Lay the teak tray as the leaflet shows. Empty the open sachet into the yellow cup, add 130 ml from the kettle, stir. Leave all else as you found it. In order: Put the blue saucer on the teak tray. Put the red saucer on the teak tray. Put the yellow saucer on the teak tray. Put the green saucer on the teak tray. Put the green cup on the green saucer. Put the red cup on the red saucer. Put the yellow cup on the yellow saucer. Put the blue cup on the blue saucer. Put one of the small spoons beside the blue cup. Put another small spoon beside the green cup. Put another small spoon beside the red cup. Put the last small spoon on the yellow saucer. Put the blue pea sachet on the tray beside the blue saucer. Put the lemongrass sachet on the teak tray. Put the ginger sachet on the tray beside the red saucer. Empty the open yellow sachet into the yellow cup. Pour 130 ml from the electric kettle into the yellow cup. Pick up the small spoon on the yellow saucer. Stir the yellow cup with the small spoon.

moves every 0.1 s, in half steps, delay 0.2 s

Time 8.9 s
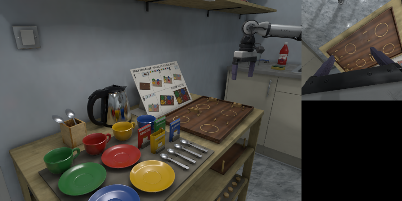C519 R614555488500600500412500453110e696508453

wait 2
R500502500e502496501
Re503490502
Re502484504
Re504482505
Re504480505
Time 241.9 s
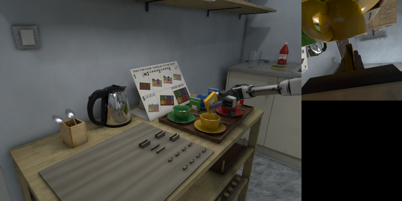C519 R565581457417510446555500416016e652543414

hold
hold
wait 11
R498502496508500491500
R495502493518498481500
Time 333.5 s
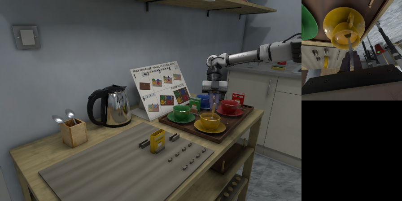C519 R572584458488582443598500479010e635514425

R504500454
R534500469
R549498496
R538500527
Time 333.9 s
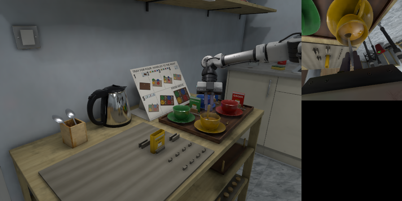C519 R566585453489582444598499479010e635513424

R512500547
R477500540
R457500521
R465500489
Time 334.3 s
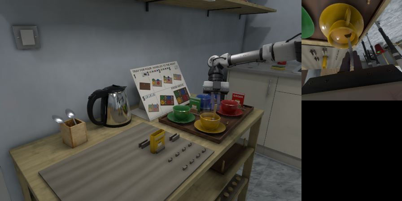C519 R573584456488582444598500479010e637513423

R487500467
R508500475
R517500494
R512500503
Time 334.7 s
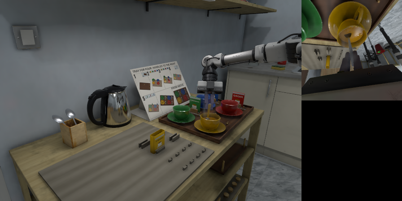C519 R567584456489582444598499479010e634514425

hold
hold
hold
hold
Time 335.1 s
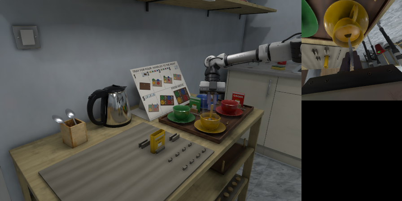C519 R569584455488582444598500479010e636513424

hold
R502498501
R502488501
R500478500
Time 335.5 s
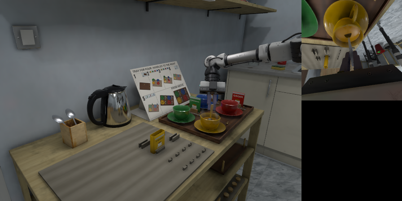C519 R569584455488582444598500479010e636513424

R500472500
R500470500
R502470501
R500470500
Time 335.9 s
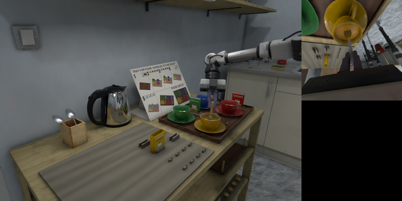C519 R570581455488582444598500479010e636512424

R500470500
R500470500
R502470501500498500500
R505472503503496499500
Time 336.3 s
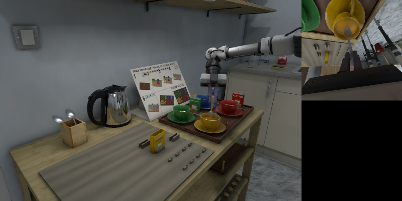C519 R570575455488582444598500479010e636508423

R518482508514488499500
R531494514526478499500
R543502518535470500500
R548504521540466498500
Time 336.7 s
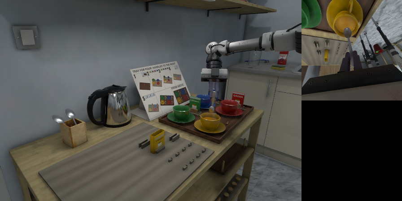C519 R571569456491584447599500483010e637505422

R551504523544464500500
R550502525545462503500
R550502525544462505500e564492454
R548502526544464507500e573508450
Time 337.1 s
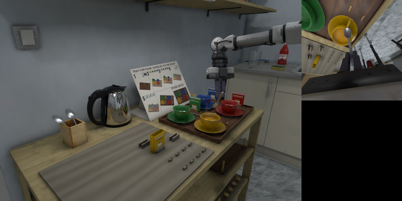C519 R580570460501595470600501506010e644498416

R546502525543464514500
R544504523542464515500
R542522522540462519500
R540542523538462522500
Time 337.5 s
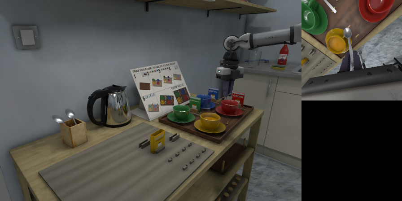C519 R590570465499600501595501532010e658498406

R540566523536464526500
R539582520534466525500
R537588517533468524500
R531584514528470523500
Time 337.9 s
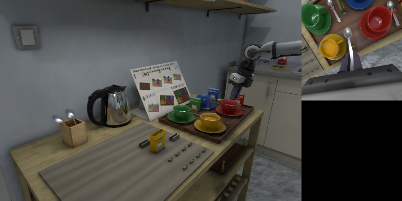C519 R599578470481595525583502556010e673508393

R523566511520478517500
R515546506515486511500
R508522502
R503508499502498504500
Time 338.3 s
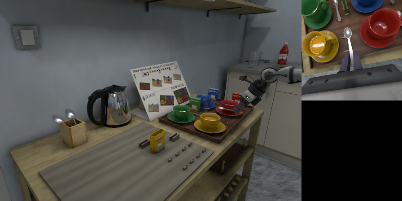C519 R605594473461584537569501572010e682529381

R500500500
hold
hold
hold
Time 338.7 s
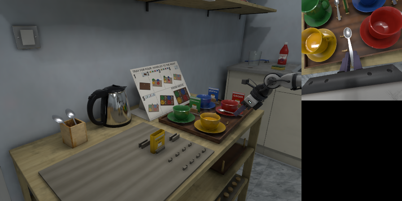C519 R606597473457582538567500574010e683533379

hold
R489488498493504496500
R477474496485510494500
R460458493477518491500
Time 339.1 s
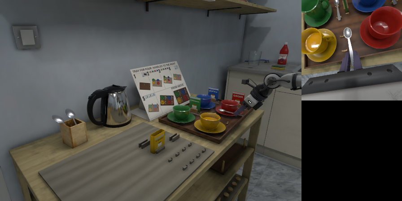C519 R606597473457582538567500574010e683533379

R450448490469522489500
R443440490465524489500
R442438489463526488500
R444442486460530488500
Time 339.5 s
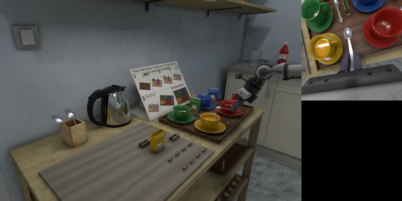C519 R599590472466589530575507566010e678522388

R446446482457534486500
R451458476454536484500
R455468474452536483500
R462476473450536482500
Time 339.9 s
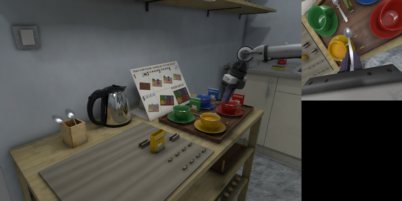C519 R588578469478597510588516545010e666509402

R465480473449536484500
R466484471451536485500
R464488470452536483500
R463498469452536483500
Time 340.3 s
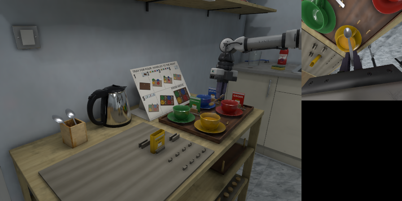C519 R579572464488597480598515516010e651504414

R461508472455534485500
R471528478467524490500
R482542487479514492500
R492552493490508497500
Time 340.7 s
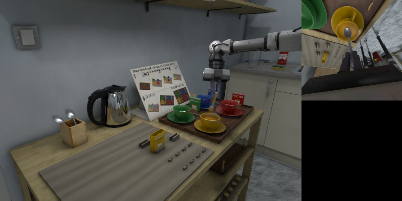C519 R572571458489587451599505487010e639507421

R497552498
R498548499
R500538500500500500500
R500522500
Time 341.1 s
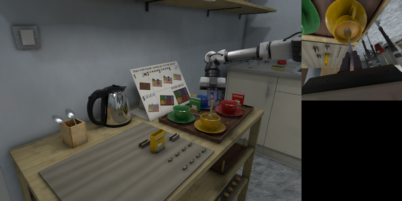C519 R569581456488582444598500479010e636514424

hold
R500502500
hold
hold
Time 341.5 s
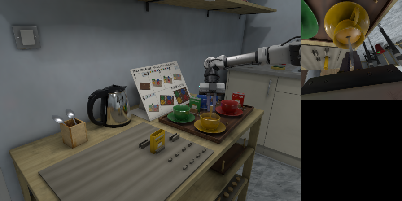C519 R569586456489582444598500479010e636516424

hold
hold
hold
R501498510
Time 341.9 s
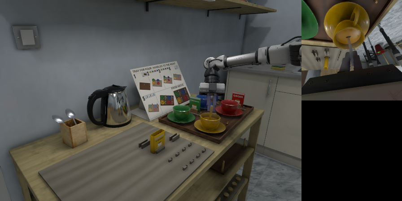C519 R569586456489582444598500479010e636516424

R500498516
R483498513
R469500498
R478500473
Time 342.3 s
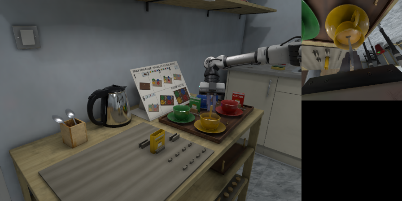C519 R569586457488582444598500479010e635517425

R505500459
R536498470
R549498496
R535500527
